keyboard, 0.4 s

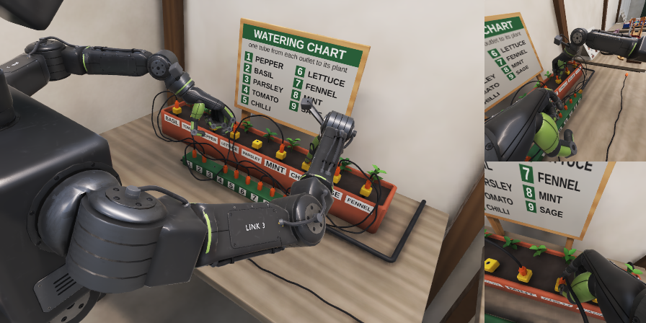R 244 519 822, -35 90 24, 66 5 75, 0, tips 13 37 124, 17 59 126, 7 45 62, -10 43 56, -22 42 51. L -42 435 759, 17 90 -40, -95 4 -30, 26, tips 16 -18 106, 17 -75 108, 6 -44 74, -10 -40 66, -21 -39 60. Base. Camera 664, 4 56 83, 100 -8 0

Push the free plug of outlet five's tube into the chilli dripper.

R> d1 r2 s1 z24 thumb -2 -33 6 index -4 32 7 middle 0 -1 6 ring 0 -3 9 little 0 -1 6 L> a48 f23 s28 i7 q10 j6
